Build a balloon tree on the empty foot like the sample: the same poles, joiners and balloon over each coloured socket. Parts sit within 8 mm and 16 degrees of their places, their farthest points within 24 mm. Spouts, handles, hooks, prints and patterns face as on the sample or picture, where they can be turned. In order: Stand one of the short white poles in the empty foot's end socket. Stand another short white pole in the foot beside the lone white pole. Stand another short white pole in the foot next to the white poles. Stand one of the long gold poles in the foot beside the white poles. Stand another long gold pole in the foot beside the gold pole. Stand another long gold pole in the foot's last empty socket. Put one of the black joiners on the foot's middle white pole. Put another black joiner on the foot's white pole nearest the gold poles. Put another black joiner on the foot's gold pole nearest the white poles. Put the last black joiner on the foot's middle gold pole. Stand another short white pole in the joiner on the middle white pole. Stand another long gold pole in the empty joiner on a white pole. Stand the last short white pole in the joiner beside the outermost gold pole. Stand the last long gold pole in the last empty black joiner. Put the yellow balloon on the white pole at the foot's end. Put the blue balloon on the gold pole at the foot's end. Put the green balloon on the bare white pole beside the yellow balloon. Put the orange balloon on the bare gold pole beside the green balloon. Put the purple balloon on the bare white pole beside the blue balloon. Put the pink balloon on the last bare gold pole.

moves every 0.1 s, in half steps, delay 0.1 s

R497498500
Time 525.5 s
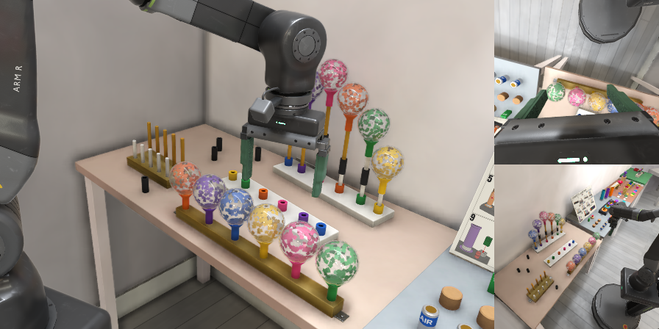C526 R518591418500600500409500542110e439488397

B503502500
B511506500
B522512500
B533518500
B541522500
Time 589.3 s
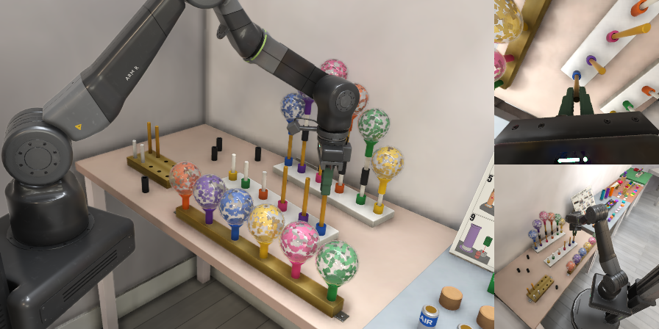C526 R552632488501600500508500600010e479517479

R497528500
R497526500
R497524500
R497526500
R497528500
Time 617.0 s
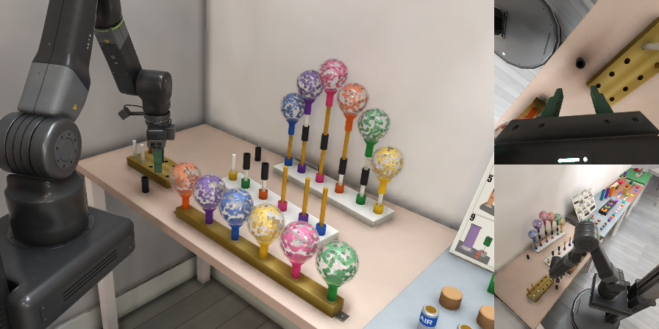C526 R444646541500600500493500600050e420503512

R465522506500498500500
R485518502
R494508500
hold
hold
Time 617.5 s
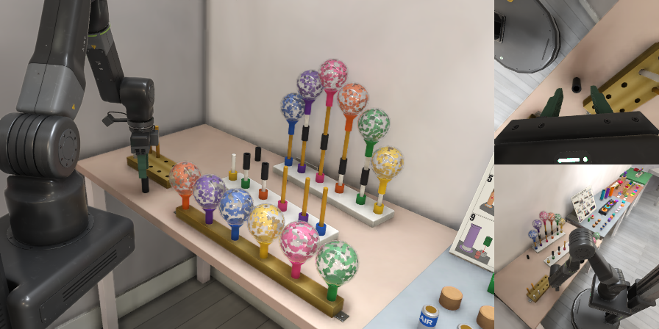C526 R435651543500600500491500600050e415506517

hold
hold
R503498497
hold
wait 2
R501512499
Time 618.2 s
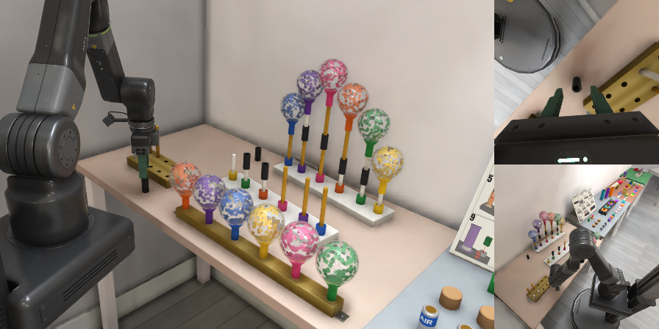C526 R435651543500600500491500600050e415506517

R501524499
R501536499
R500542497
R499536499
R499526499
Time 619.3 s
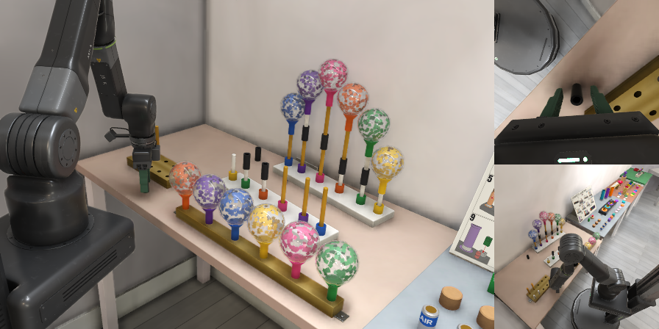C526 R436662543500600500491500600050e417514527

R500498497500500500460
R500498497500500500460
R500498497500500500473
hold
R501496499
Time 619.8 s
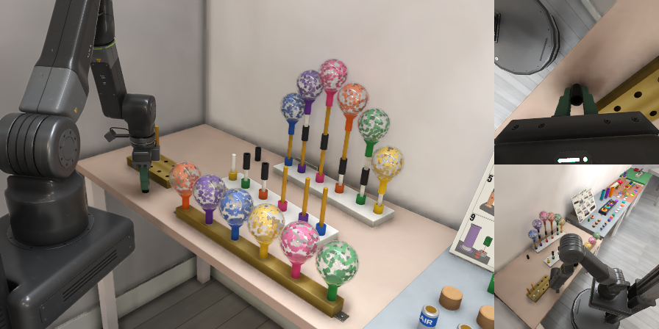C526 R435662543500600500491500600019e417514527

R500484500
R501470499
R507454495
R518446492
R546448485500502500500
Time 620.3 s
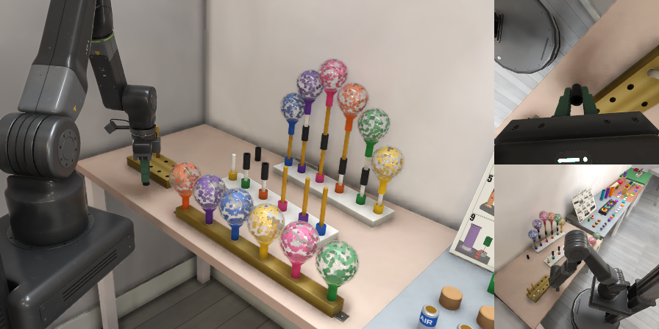C526 R437655543500600500491500600018e417510521

R575454476500504500500
R592458472500506500500
R595460469500506500500
R593460468500504500500
R593460471499504499500
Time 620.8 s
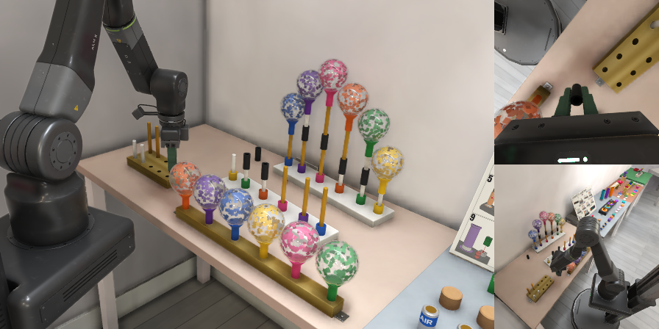C526 R459642536499600500495500600018e428502508

R593462471499506499500
R593462471
R593462471501504499500
R593460471500506497500
R592460472499506499500
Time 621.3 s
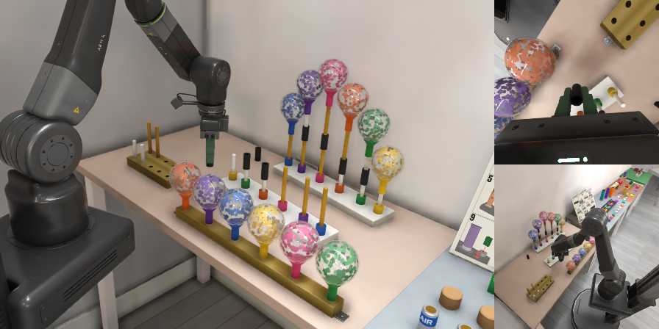C526 R485632529499600501499499600018e439499497

R592462472500504500500
R592462470500504500500
R592462470499506499500
R592462472500506497500
R591464474
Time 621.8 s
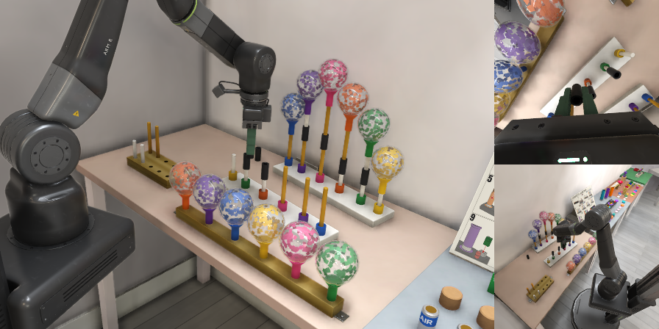C526 R511621521499600500505500600018e449500490

R584466473500504500500
R574474475500506500500
R550490483
R526504491
R508506497
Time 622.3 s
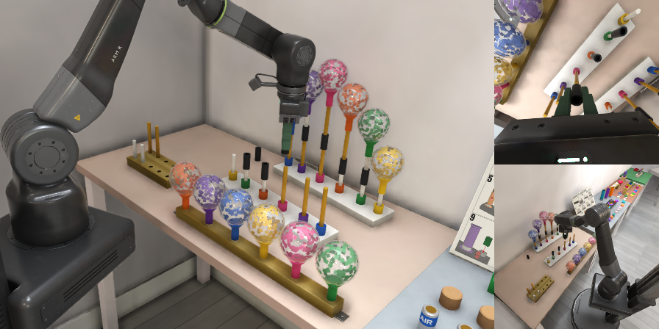C526 R531616515499600500508500600018e459504487

hold
hold
hold
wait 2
R494498500
hold
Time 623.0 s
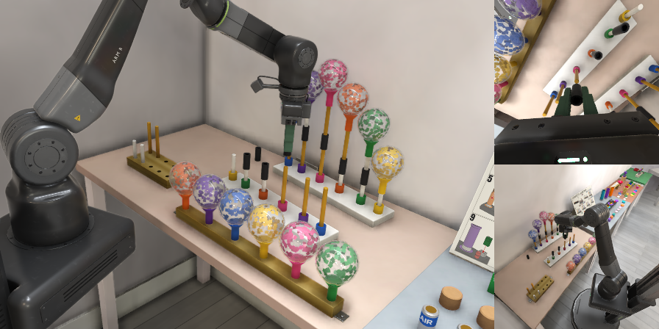C526 R531616515500600500508500600018e460505487

hold
hold
R497514500
R497532500
R497536500
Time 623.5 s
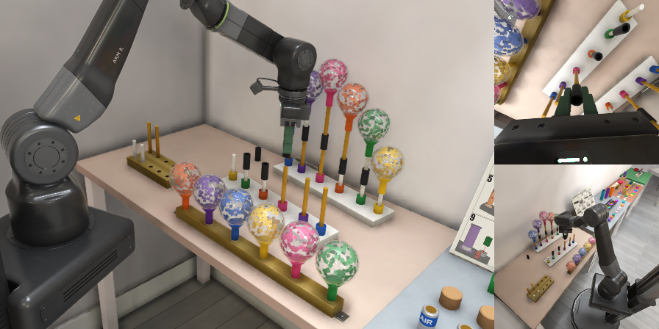C526 R531619515499600500508500600018e461505488

R497528500
R499518499
R499514499
R499514499
R497516500
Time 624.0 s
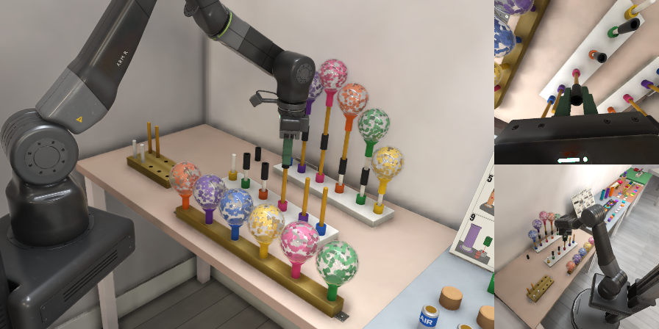C526 R531626515500600500508500600018e464508490

R496520499
R496522499
R497524500
R497524500
R496520499
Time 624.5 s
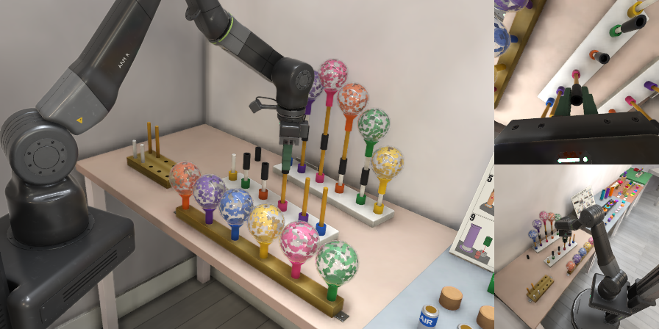C526 R531630515500600500508500600018e465510491

R496518499
R496522499
R496524499
R496526499
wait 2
R496520499
R496512499
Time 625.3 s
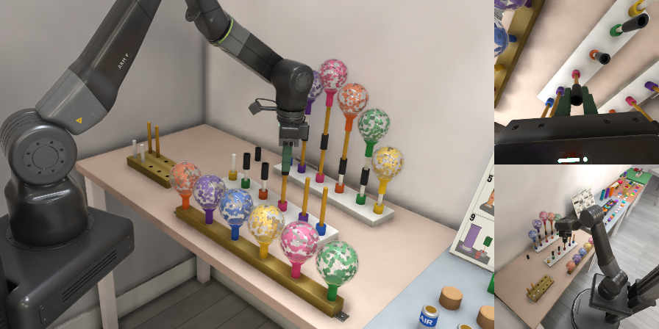C526 R531630515500600501508499600018e466511491

R496504499
R496496499
hold
R496494499
hold
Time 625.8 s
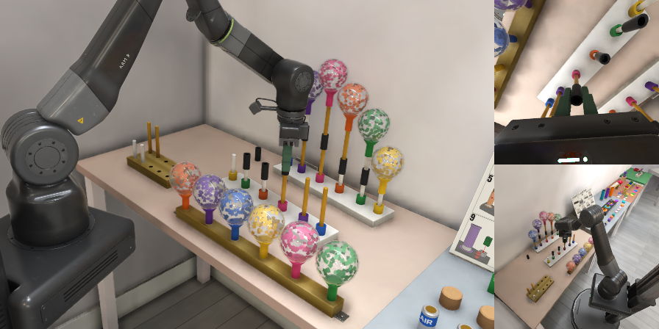C526 R531630515500600500508500600018e466510491

hold
R499498499
hold
hold
hold
R497498500500500500519
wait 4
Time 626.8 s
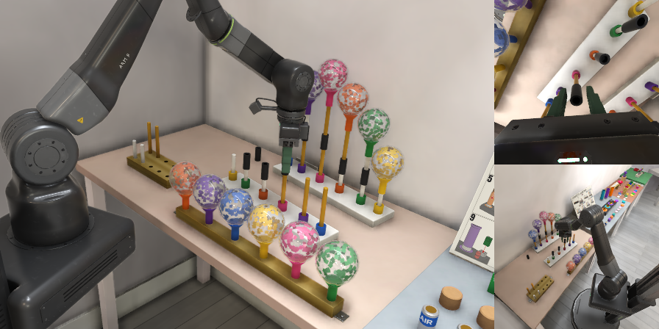C526 R531630515499600500508500600036e466510491

hold
R497492497
R497474497
R497456503
R491440516
R484442539
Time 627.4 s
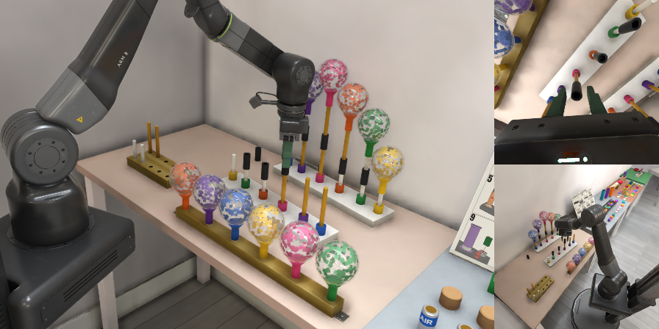C526 R531625515499600500508500600037e464508490

R473468569
R467498591500500500503
R467520599
R468530598500500500506
R468534595
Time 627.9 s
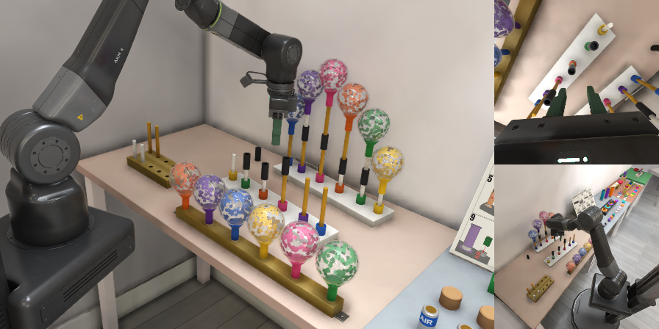C526 R524619535500600500508500600037e458508497

R468536595501500499504
R470538594
R471540595500498500503
R474540595
R478540596
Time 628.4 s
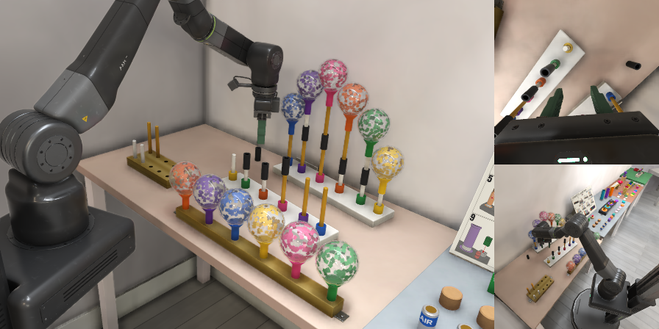C526 R516630562500600499507501600050e457519514

R484540596
R492540595
R502540596503502500500
R511540590
R517536574
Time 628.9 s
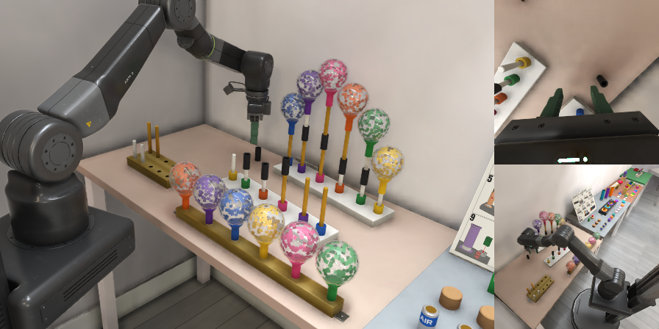C526 R514642589500600500508500600050e457539531

R517532556
R513528533
R508520515
R502508504
R500500500
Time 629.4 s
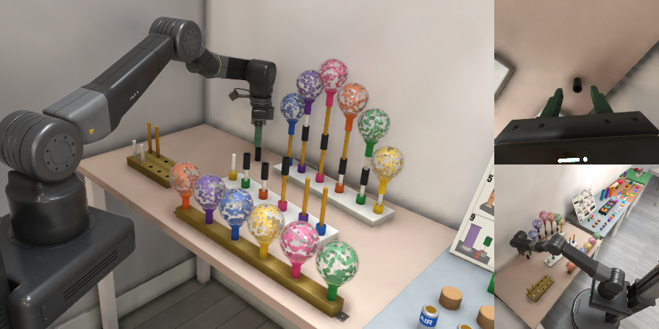C526 R517651603500600500508500600050e460557539

hold
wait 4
R500498497
hold
hold
hold
